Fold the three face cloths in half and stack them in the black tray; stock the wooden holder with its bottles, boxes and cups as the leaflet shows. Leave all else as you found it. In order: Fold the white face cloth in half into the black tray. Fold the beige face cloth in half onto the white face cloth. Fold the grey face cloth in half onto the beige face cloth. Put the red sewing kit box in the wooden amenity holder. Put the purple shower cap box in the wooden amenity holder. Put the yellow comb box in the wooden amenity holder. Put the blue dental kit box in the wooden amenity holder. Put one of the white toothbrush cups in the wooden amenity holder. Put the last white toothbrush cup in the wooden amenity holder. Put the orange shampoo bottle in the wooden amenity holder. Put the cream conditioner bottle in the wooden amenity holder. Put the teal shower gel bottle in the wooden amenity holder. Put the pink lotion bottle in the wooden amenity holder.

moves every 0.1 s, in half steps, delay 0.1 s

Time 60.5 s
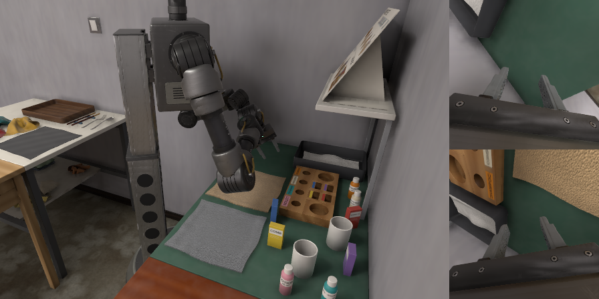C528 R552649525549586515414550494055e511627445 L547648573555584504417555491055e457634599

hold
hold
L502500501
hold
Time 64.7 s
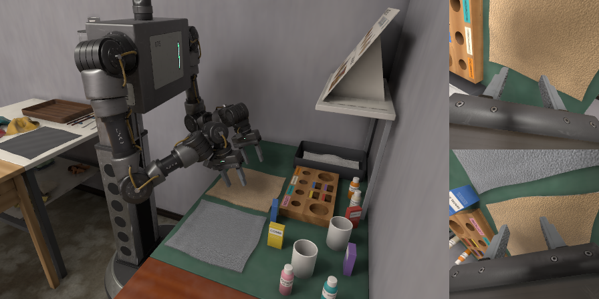C528 R514655472532594492415533542055e432632446 L534655516532593484416536540055e468634575

R503530500504500522500 L506530499511500522500
R502532501504500522500 L503532500513500524500
R503532500504500525500 L500532500514500525500
R501532498506500526500 L500532500514500525500
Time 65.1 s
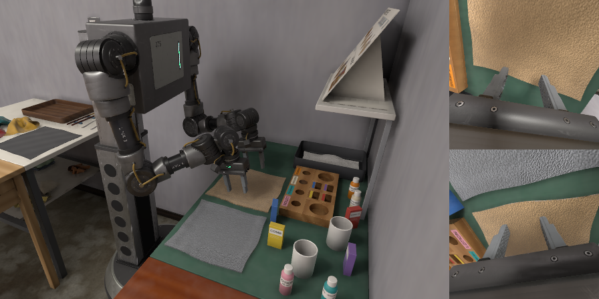C528 R514662472516599496411517542055e435632455 L535662515516598492411518542055e470633565

R500532500506500526500 L500532500512500525500
R499528502505500521500 L498526499509500521500
L498514499
hold
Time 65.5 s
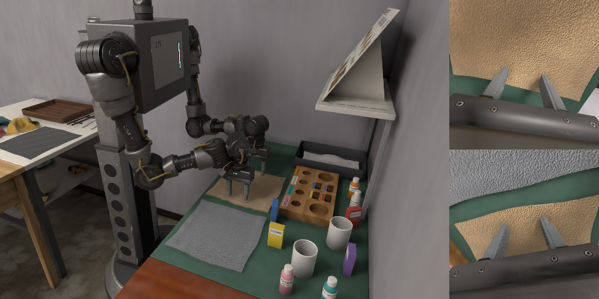C528 R515668472500600500410500543055e440631460 L535668515500600499410500543055e474631560

hold
hold
hold
R500502500 L500502500
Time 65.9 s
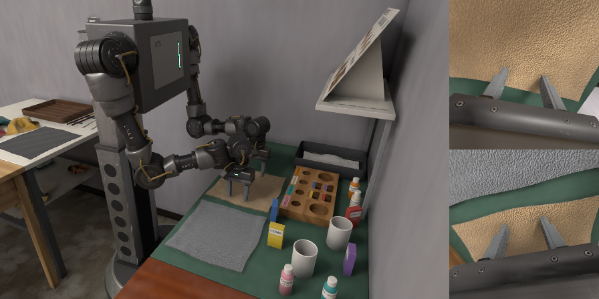C528 R514668472500600500410500543055e440631460 L535668515500600500410500543055e474631560

R500504500 L500504500
R500506500 L500504500
R500506500 L500506500
R500506500
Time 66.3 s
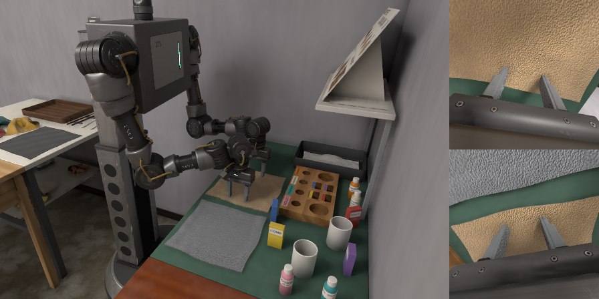C528 R514669472500600500410500543055e440631460 L535669515500600500410500543055e474631560

R500508500
L500506500
R500506500500500500494 L500506500502500501493
hold
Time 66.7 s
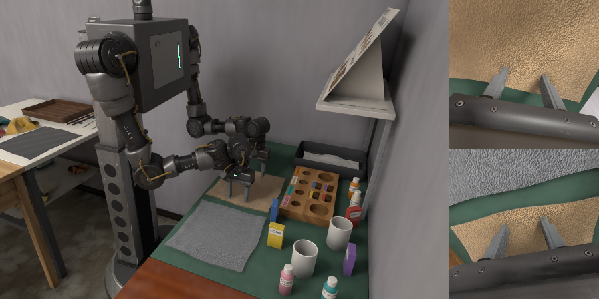C528 R514669472500600500410500543055e440631460 L535669515500600500410500543055e474631560

R500504500
hold
R500506500500502500495 L499506502500500500496
hold
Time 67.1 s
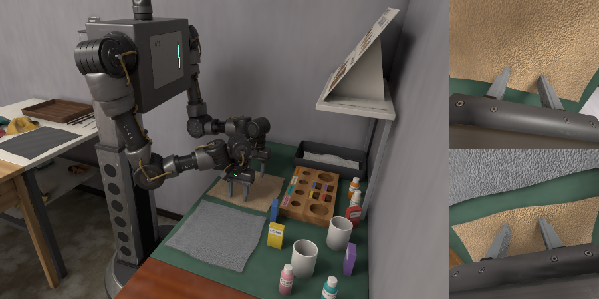C528 R514669472500600500410500543046e440631460 L535669515500600500410500543046e474631560

R500506500500500500494 L499504502500500500493
L500506500
R501506498500500500494 L500506500499500502495
hold
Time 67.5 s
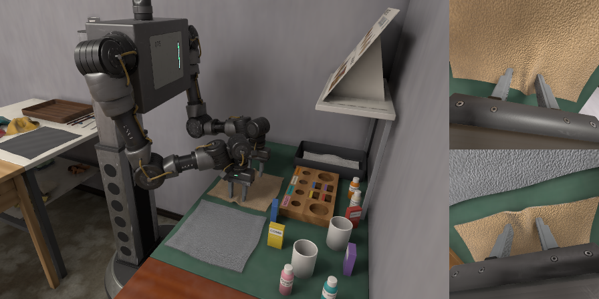C528 R514669472500600500410500543036e439631460 L535669515501600500410501543036e474631560

R501506498500500500495 L500506500502500501495
hold
R501506498500500500494 L500506500500500500494
hold
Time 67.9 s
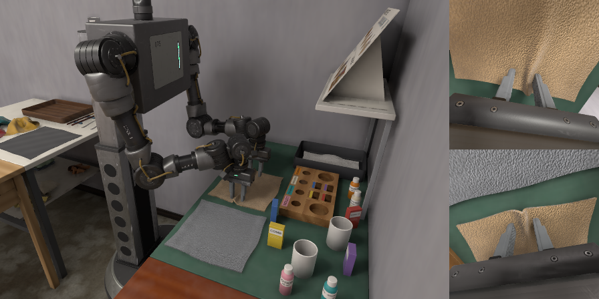C528 R514669472500600500410500543027e439631460 L535669515500600500410500543027e474631560

R500506500500500500494 L500506500500500500494
hold
R501506498500500500495 L500506500502500501495
hold
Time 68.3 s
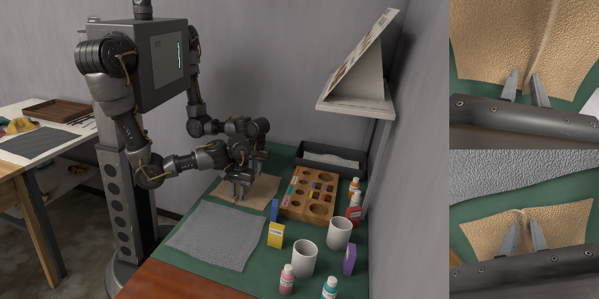C528 R514669472500600500410500543018e439631460 L535669515501600500410501543018e474631560

R501506498500500500494 L500506500499500502493
hold
R501506498499500502496 L502504501500500500496
hold
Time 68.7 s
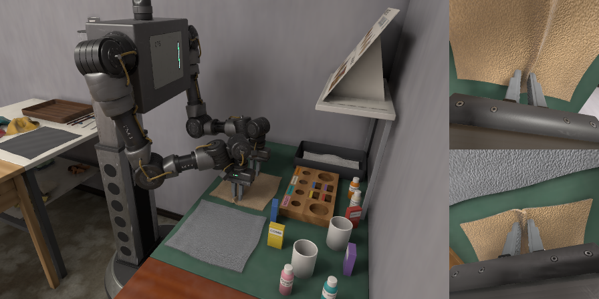C528 R514669472500600500410500543010e440631460 L535669515500600500410500543010e474631560

R501506498500500500497 L503506500500500500496
hold
hold
hold
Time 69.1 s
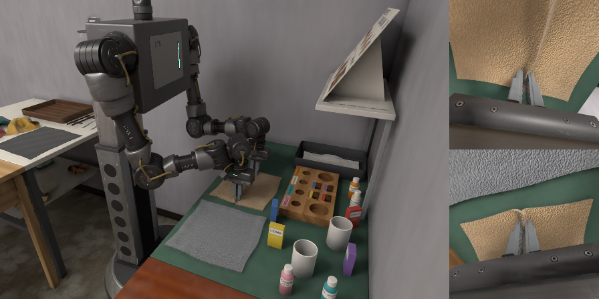C528 R514669472501600500410501543006e440631460 L535669515500600500410500543007e474631560

R500508500
hold
hold
R500506500
hold
hold
L503504500
hold
L503506500
hold
hold
hold
hold
R500508500
hold
hold
R500506500
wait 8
R500508500
hold
R500506500
hold
hold
hold
hold
hold
L503504500
hold
L503506500
hold
hold
hold
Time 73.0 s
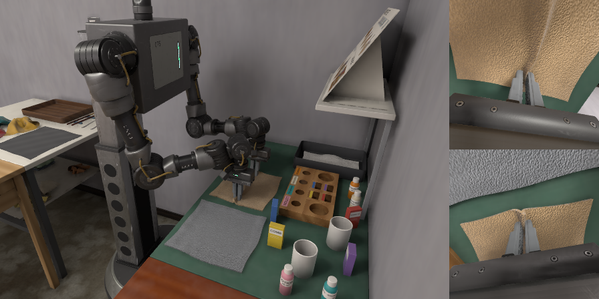C528 R514669472501600500410501543006e439631460 L535669515500600500410500543007e474631560

hold
R500508500
hold
R500506500
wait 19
L504504501
R501504498498500496500 L506502499497500493500
R502500497495500489500 L506498499495500487500
R502492497496500485500 L504492501494500484500
R501484498496502485500 L503484500493500483490
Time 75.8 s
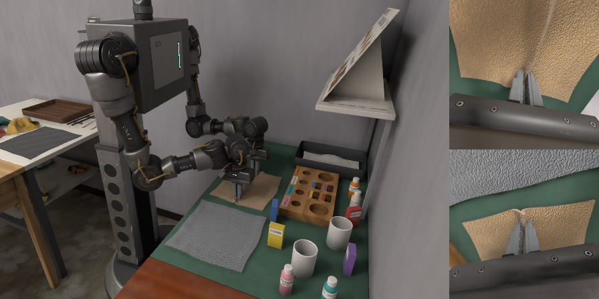C528 R515668472508600497410508543006e437632457 L535667515508600497410509543005e472632563

R500476500494500484500 L503476500493500483500
R499472502494500484500 L500470500493500483500
R497466500494500484500 L500466500493500483500
R499464502496500485500 L500466500493500485500
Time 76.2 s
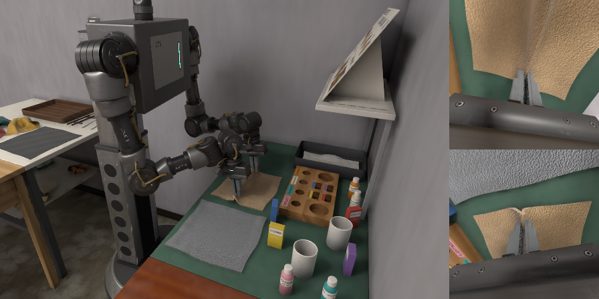C528 R514661472519598493412520542006e435632451 L535661515520598491412522542004e471633569

R500476500497500490500 L500478500
L498492499498500496500
hold
hold
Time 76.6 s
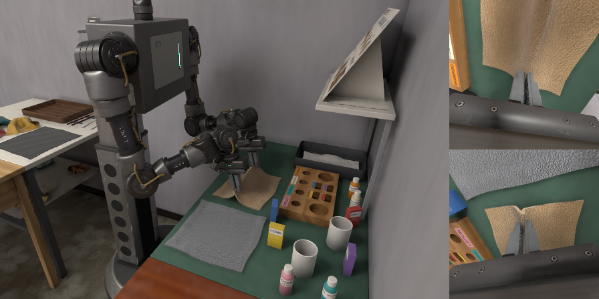C528 R515659472522597492412523542005e435632448 L535659515523597490413525542004e470633570

hold
R500486500499500492500 L502486501497500493500
R500470500498500486500 L503474500495500487500
R501462498495500482500 L503466500493500483500
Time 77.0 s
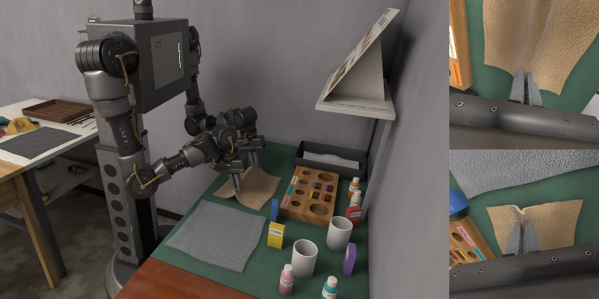C528 R515655472528596491414529542005e435632446 L536656515528595488414531541004e471633573

R503464500494500484500 L501466498493500483500
R503466500494500484500 L503466500491500484500
R503466500494500484500 L504468498491500484500
R503466500494500484500 L504468498491500484500
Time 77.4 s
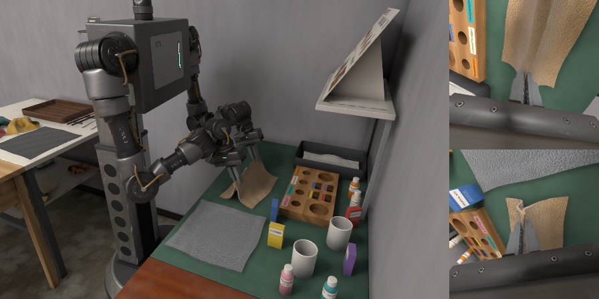C528 R515649472538592487418540541005e437630437 L536650515538591483418541539004e473633579

R503466500494500484500 L504466498494500484500
R503466500496500485500 L504466498495500487500
R504466498496500488500 L504468498494500488500
R504468498498500489500 L504468498495500489500
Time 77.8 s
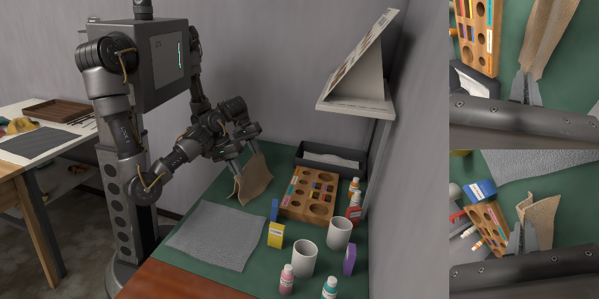C528 R516641472548586484423551539005e441627430 L537642514547586479423552537004e477632584

R504468498497500490500 L504468498496500488500
R504468498497500490500 L504468498495500489500
R504470498497500490500 L503470500495500489500
R501482498497500493500 L503480500
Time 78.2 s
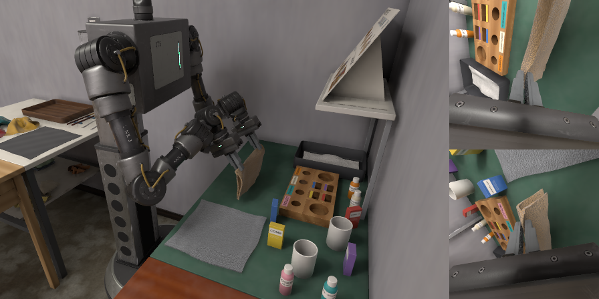C528 R517635471554582482427557538005e444625427 L537636514554581477427558535004e482631586

hold
R500498500
hold
hold
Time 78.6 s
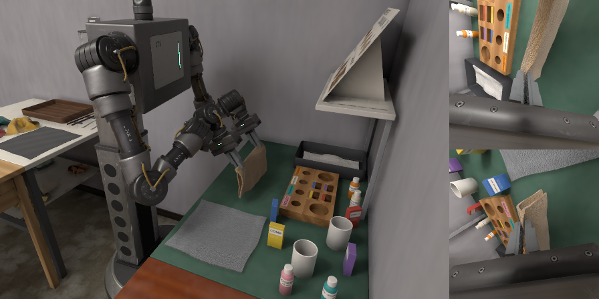C528 R517635471555582482427557538005e445625426 L538635514554581477427558535004e482631586

hold
hold
hold
hold
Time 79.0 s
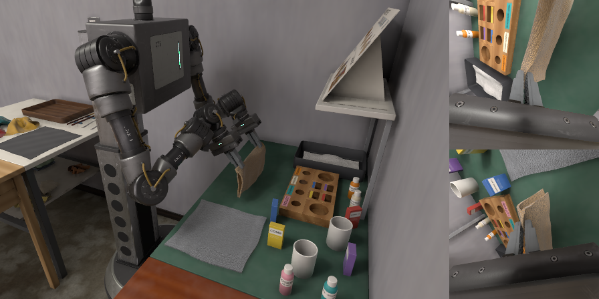C528 R517635471555582482427557538005e445625426 L538635514554581477427558535004e482631586

hold
hold
hold
hold
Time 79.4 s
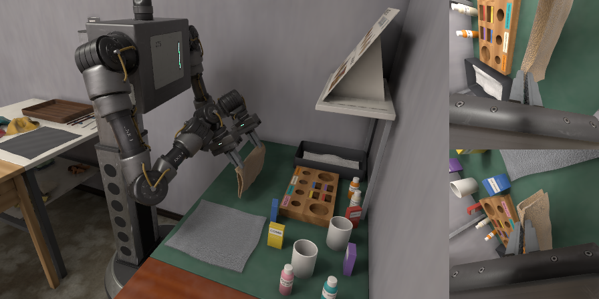C528 R517635471555582482427557538005e445625426 L538635514554581477427558535004e482631586

hold
hold
hold
hold
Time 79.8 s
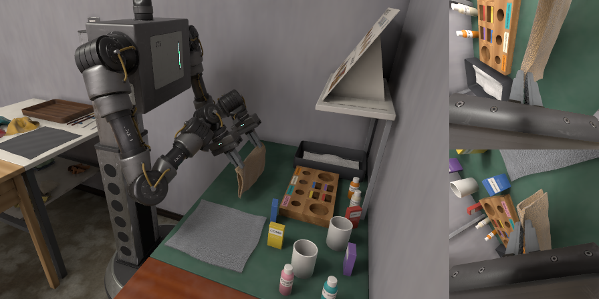C528 R517635471555582482427557538005e445625426 L538635514554581477427558535004e482631586

hold
hold
hold
hold
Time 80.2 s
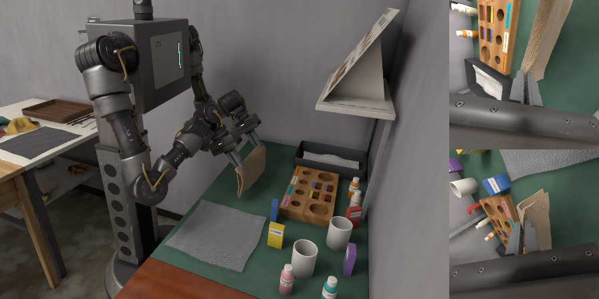C528 R517635471555582482427557538005e445625426 L538635514554581477427558535004e482631586

hold
hold
hold
hold
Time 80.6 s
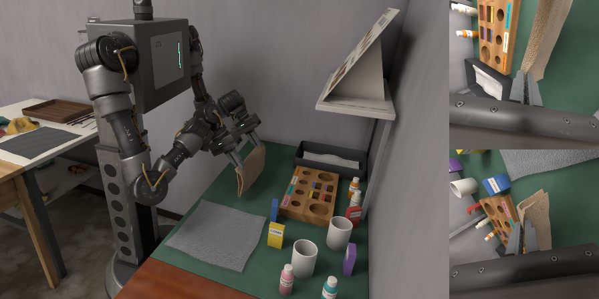C528 R517635471555582482427557538005e445625426 L538635514554581477427558535004e482631586

hold
hold
hold
hold
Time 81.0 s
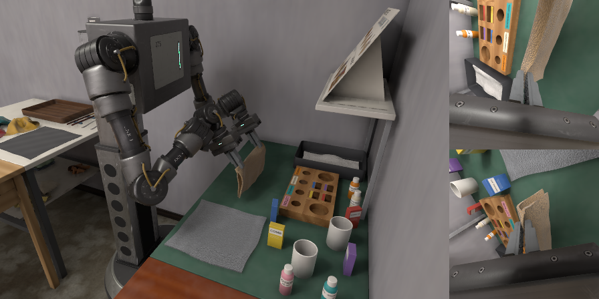C528 R517635471555582482427557538005e445625426 L538635514554581477427558535004e482631586

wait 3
B500500501
B503500508
B508500522
L502500501498500499500 B513500537
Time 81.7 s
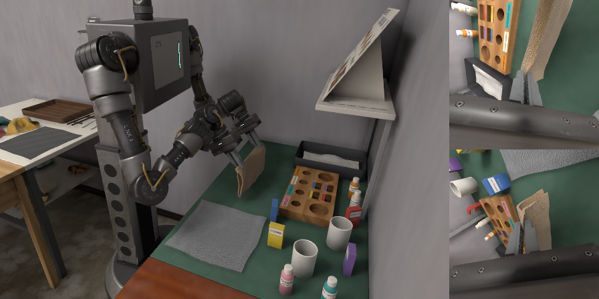C528 R518635473555582483427557537005e449625426 L538635515554581478426558534004e482631588

L505502503 B517501549
R503502502 B521501559
R500500503 B524501567
B525502572
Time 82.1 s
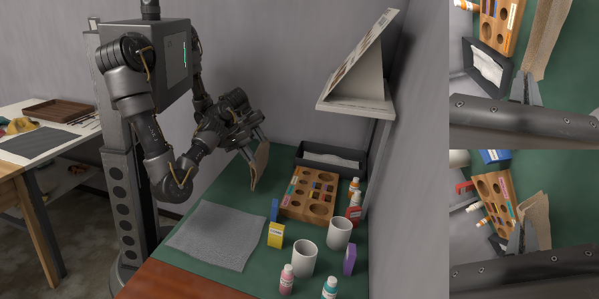C528 R532635486557582492422557525005e474625430 L546635532557581486422559522004e478631596

R502500501 B525502574
L499500502 B526502572
B524502567
B521501560
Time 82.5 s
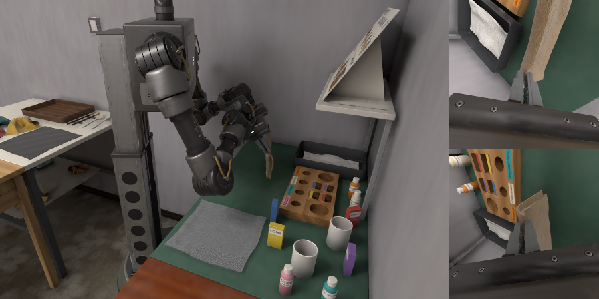C528 R550635512557582506418557505005e503625442 L552636560559581500419559503004e471631604

B518501550
R497498498 B514501539
B509501526
L500498497 B504500512
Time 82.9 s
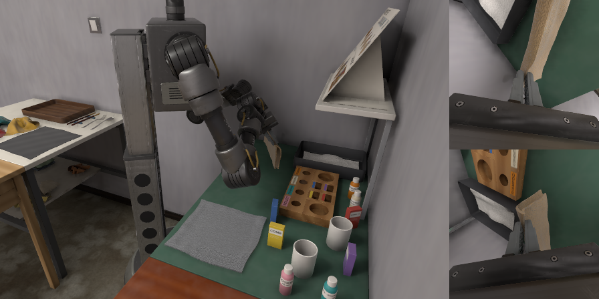C528 R556635526556582512418557495005e518625451 L552636573558581507419559493004e467631608

R498498496
hold
hold
hold
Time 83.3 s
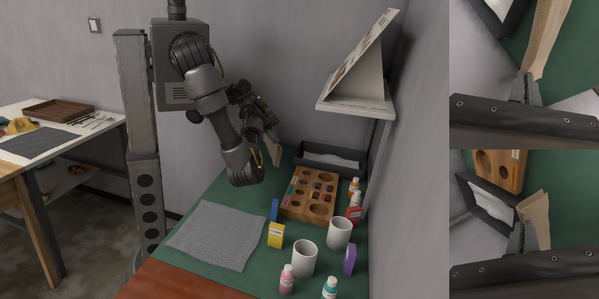C528 R556635526556582513418557495005e519625451 L552635574559581508420559493004e467631608

hold
hold
hold
hold
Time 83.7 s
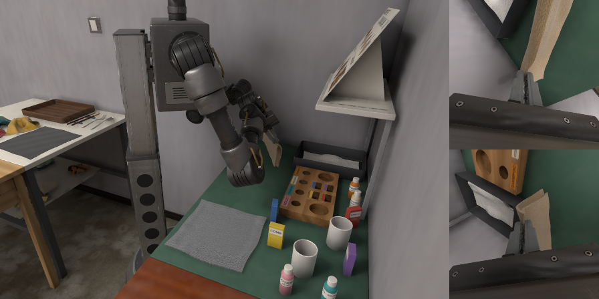C528 R556635526556582513418557495005e519625451 L552635574558581508420559493004e467631608

hold
hold
hold
hold
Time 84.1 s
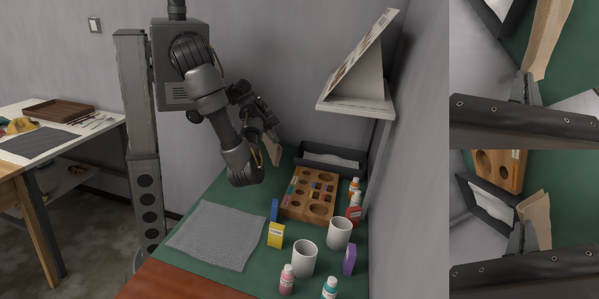C528 R557635526556582513418557495005e519625451 L552635574558581508420559493004e467631608

hold
hold
hold
hold
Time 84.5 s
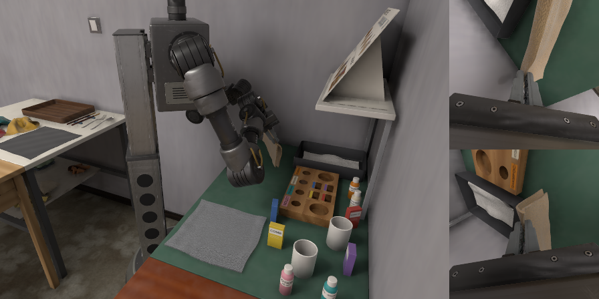C528 R556635526556582513418557495005e519625451 L552635574558581508420559493004e467631608

hold
R518492505494492498500 L497496500493494500500
R536486511490486498500 L496492502484486499500
R546482515487482498500 L496490502480482498500
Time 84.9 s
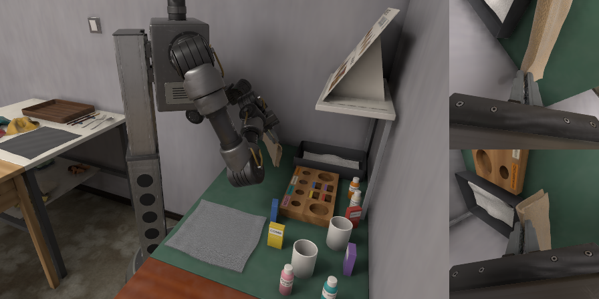C528 R559634527556582513419558490005e519625453 L552635574558581507420559489004e466632606

R545482517485482497500 L498490503480482498500
R545482517486482495500 L496490499482484497500
R546484518486482495500 L497490498482484497500
R546486518488482496500 L498490496480484498500
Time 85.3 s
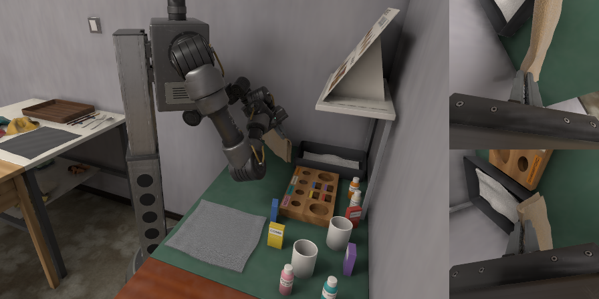C528 R568630530556582512422557475005e522624459 L551633574559581503423557471004e463633603

R545486519487482498500 L499490494480484498500
R543488518485480497500 L500490493481484499500
R542488520486480495500 L502490494481482499500
R542490520488482496500 L503492492480482498500
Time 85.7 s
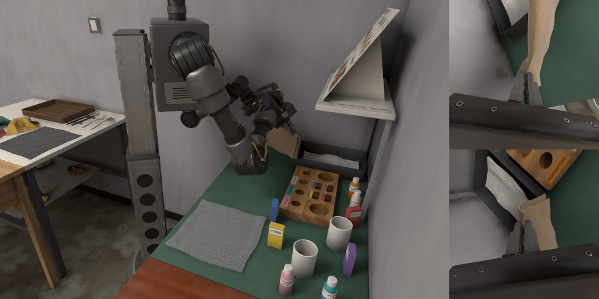C528 R579628535556582511429555457005e525622466 L551631573560580498429552453004e461633597

R541492519488482496500 L504492491481484496500
R538492519486482495500 L507492490481484496500
R536494518486482495500 L507492490481484499500
R536494518486482495500 L510492490481484499500
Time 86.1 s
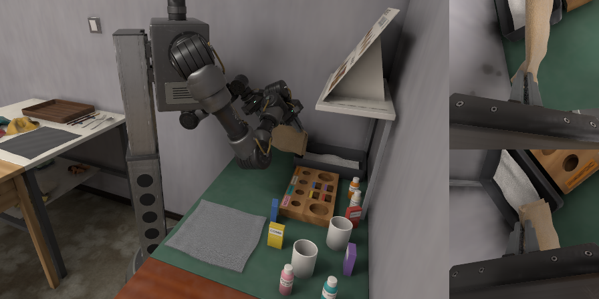C528 R586626538557582511435552444005e528620471 L552629571562578494435547440004e460634593

R535496517485482497500 L511492488480484498500
R534498514485482497500 L512492489480482498500
R531498515488482496500 L512494489480484498500
R530498513488480496500 L514494490482484497500
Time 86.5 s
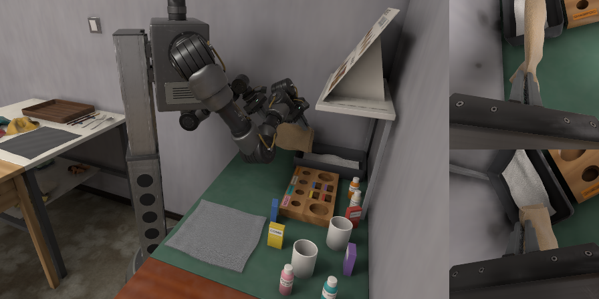C528 R593626542557581510445547432005e531617476 L555628569563577490443538427004e461634589

R529500511488482496500 L514494490481484499500
R530502509485482497500 L516494491480484498500
R529504508485482497500 L514494490480484498500
R527502507486482495500 L516494491482482497500
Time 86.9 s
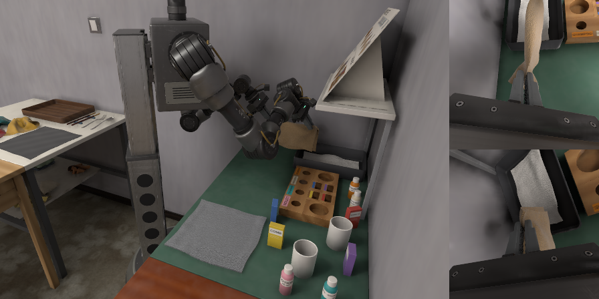C528 R600626544557581510457540419005e534614478 L558627566566574487453526415004e462634584

R527504507486482495500 L516494491481484499500
R525504506486482495500 L517496493480484498500
R525504503490482498500 L517496490481484499500
R523506502501486496500 L519494491493488500500
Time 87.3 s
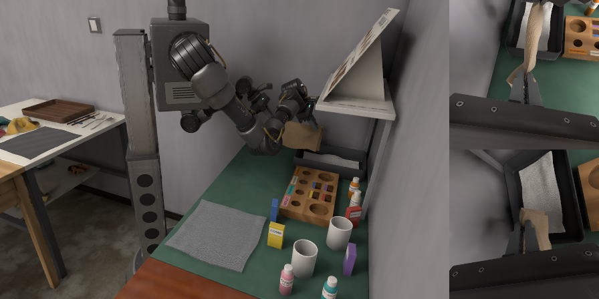C528 R605627546558581510469534411005e537612479 L562626565568572485464515408004e463633583

R524506504510492492500 L516498494503494502500
R516506501512496494500 L510502502508498503500
R507502500
hold
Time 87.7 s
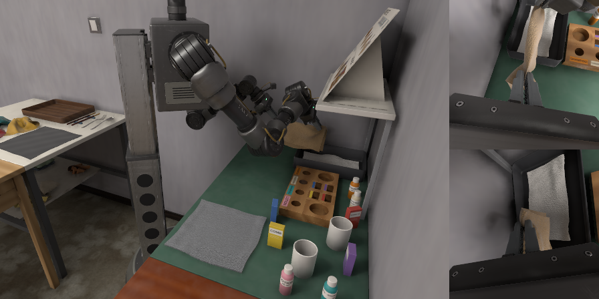C528 R608628547560578517474539412005e537613477 L565626564567573489466517407004e470633592

hold
hold
hold
hold
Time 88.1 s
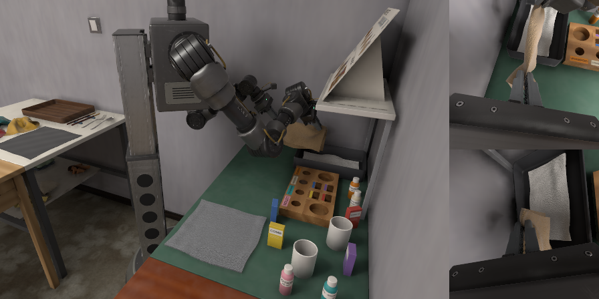C528 R608628546560578517474540412005e537613477 L565626564567573489466517407004e469633592

R510500500508500496500 L507496500505498503500
R519500501516496494500 L517494500509496504500
R526504501520494492500 L523496502513496506500
R527504500520494492500 L525496503513496506500
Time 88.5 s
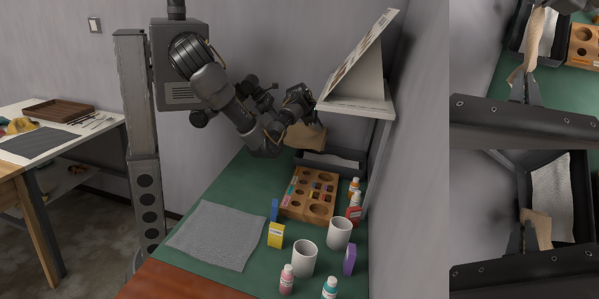C528 R610628547561575524477546414005e536614474 L567625564566574493468520407004e477630597

R526504498521494491500e501504467 L525496506513496506500
R526504498521494491500 L525494506513494506500
R528504498521494491500 L527496504513494506500
R531504497522494493500 L529496503513496506500
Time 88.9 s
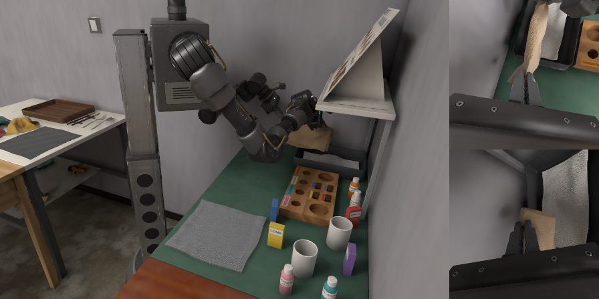C528 R616629547565566538484561422005e536615468 L573625565562578503470527408004e488626600

R531502497522494493500 L532498503513496506500
R531502497520494492500 L532498500513496506500
R535504495515496496500 L536498498513496506500
R542506493510498500500 L541498494511496508500
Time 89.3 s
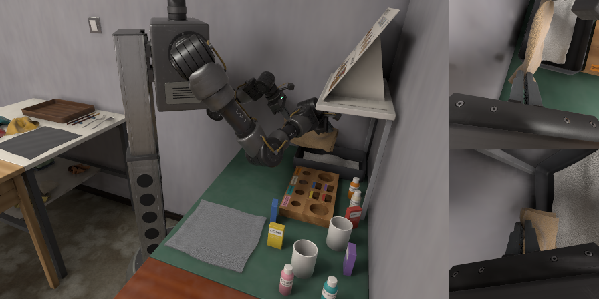C528 R623629546565558549490571430005e535615466 L580624565558580512471534410004e498622600

R549504490506498502500 L547500492510496507500
R554506489503496502500 L554500489509496509500
R558506487503498502500 L558500487510498507500
R558506487505498503500e538466505 L559498485510498507500
